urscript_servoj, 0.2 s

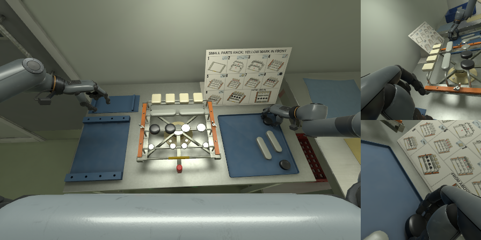R joints 53 62 -124 57 45 30 48, 539 -471 20, 0 0 -100, 84 55 0, 40, tips 17 16 123, 26 74 125, 6 72 124, -13 40 64. L joints 17 85 -32 104 123 -48 -45, 494 322 231, -12 -23 -97, -64 76 -11, 24, tips 17 -18 124, 26 -74 125, 6 -44 75, -13 -40 66. Torso joints 869. Base. Head 0 60. Camera 117 0 752, 50 0 -87, 0 -100 0
servoj([0.9216, 1.0854, -2.1654, 0.9864, 0.7773, 0.5237, 0.8377]) # right
rq_move(149) # right
set_thumb([0.017, 0.016, 0.123]) # right
set_index([0.026, 0.074, 0.125]) # right
set_middle([0.006, 0.072, 0.124]) # right
set_ring([-0.013, 0.040, 0.064]) # right
servoj([0.3027, 1.4837, -0.5637, 1.8130, 2.1521, -0.8379, -0.7823]) # left
rq_move(191) # left
set_thumb([0.017, -0.018, 0.124]) # left
set_index([0.026, -0.074, 0.125]) # left
set_middle([0.006, -0.044, 0.075]) # left
set_ring([-0.013, -0.040, 0.066]) # left
set_torso([0.869])
set_base([0.000, 0.000, 0.0000])
set_head([-0.0016, 1.0458])

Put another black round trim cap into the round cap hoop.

servoj([0.9893, 1.2154, -2.1227, 1.2166, 0.7398, 0.4063, 0.7987]) # right
rq_move(189) # right
set_thumb([0.018, 0.023, 0.123]) # right
set_index([0.026, 0.069, 0.124]) # right
set_middle([0.006, 0.069, 0.124]) # right
set_ring([-0.013, 0.040, 0.061]) # right
servoj([0.2986, 1.4866, -0.5609, 1.8138, 2.1565, -0.8372, -0.7867]) # left
set_ring([-0.013, -0.041, 0.066]) # left
set_base([0.000, 0.000, -0.0004])
set_head([-0.0006, 1.0457])
